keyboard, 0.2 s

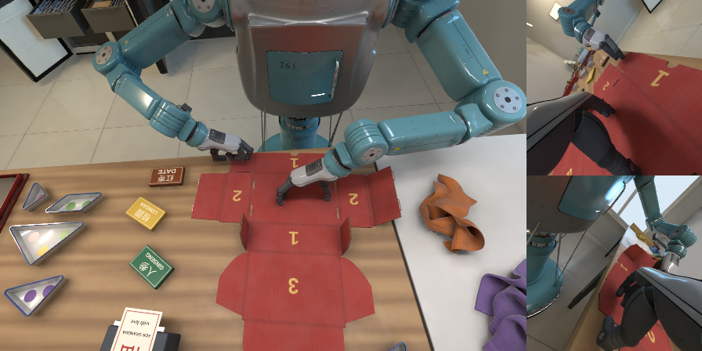R -126 623 447, 9 100 0, 99 -9 -8, 26, tips 16 18 106, 16 75 108, 6 44 75. L 61 618 318, -2 98 -19, 100 2 -1, 96, tips 15 11 122, 21 -100 125, 4 -106 126. Base. Camera 633, -6 84 53, 100 7 0

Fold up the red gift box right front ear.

R> x1 L> x12 thumb 1 0 0
